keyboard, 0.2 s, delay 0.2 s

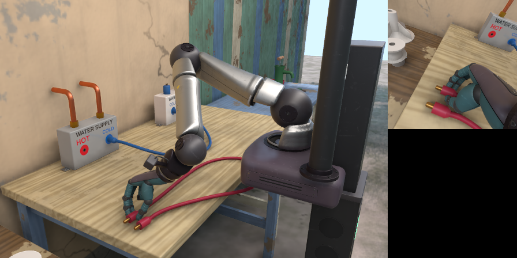R -154 503 742, -24 94 -24, -78 -4 62, 15, tips 15 32 124, 24 62 125, 6 62 125, -10 40 60, -21 40 55. Base. Camera 521, 0 34 94, 100 0 0

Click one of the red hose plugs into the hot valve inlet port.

> a1 r20 w3 x15 little 0 0 -1
